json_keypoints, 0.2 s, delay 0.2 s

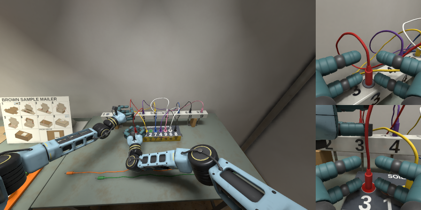R 599 127 894, 99 15 3, 15 -99 1, 16, tips 19 -16 109, 19 16 109, -19 16 109, -19 -17 109. L 696 155 964, 83 -56 -1, -56 -83 -2, 18, tips 19 17 109, 19 -17 109, -19 -16 109, -19 16 109. Base. Camera 143 -1 1394, 81 -3 -59, -3 -100 0
{"right": {"points": [480.5, 108.9, 890.1, 596.5, 144.5, 893.4, 601.8, 108.8, 893.7], "thumb": [18.6, -16.3, 108.8], "index": [18.6, 16.1, 109.0], "middle": [-18.6, 16.3, 109.1], "ring": [-18.6, -16.6, 108.9]}, "left": {"points": [596.5, 221.6, 964.8, 685.3, 138.7, 963.4, 706.7, 170.4, 964.1], "thumb": [18.6, 17.5, 109.3], "index": [18.6, -17.0, 109.1], "middle": [-18.6, -16.0, 109.2], "ring": [-18.6, 16.2, 109.1]}, "base": [0.0, 0.0, 0.000]}

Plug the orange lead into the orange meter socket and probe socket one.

{"right": {"points": [450.3, 70.8, 938.1, 548.5, 142.1, 934.8, 565.2, 110.0, 934.9], "thumb": [18.6, -15.9, 109.2], "index": [18.6, 16.0, 109.1], "middle": [-18.6, 16.1, 108.8], "ring": [-18.6, -16.3, 108.7]}, "left": {"points": [561.5, 248.3, 1016.7, 645.8, 165.6, 988.8, 667.2, 195.3, 989.5], "thumb": [18.6, 17.0, 108.5], "middle": [-18.6, -16.2, 109.2], "ring": [-18.6, 16.7, 109.1]}, "base": [-0.2, 0.1, 0.000]}
